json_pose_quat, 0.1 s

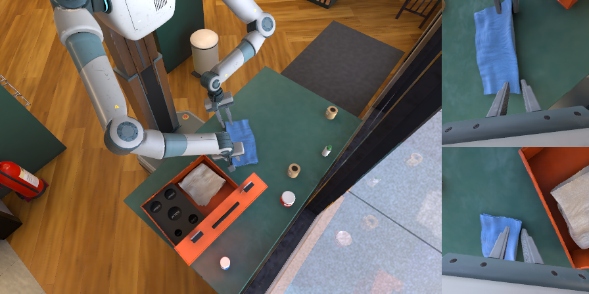R 601 -85 26, 0 31 -95, -68 -69 -23, 30. L 453 45 25, 32 4 -95, -61 -76 -24, 30. Base. Camera 920 -534 1103, -33 37 -87, 76 65 -1
{"right": {"position": [0.601, -0.085, 0.026], "rotation": [0.149, -0.918, 0.364, 0.057], "gripper": 0.030}, "left": {"position": [0.453, 0.045, 0.025], "rotation": [0.075, -0.926, 0.341, -0.143], "gripper": 0.030}, "base": [0.000, 0.000, 0.000]}

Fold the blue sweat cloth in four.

{"right": {"position": [0.601, -0.086, 0.027]}, "left": {"position": [0.452, 0.045, 0.027]}}
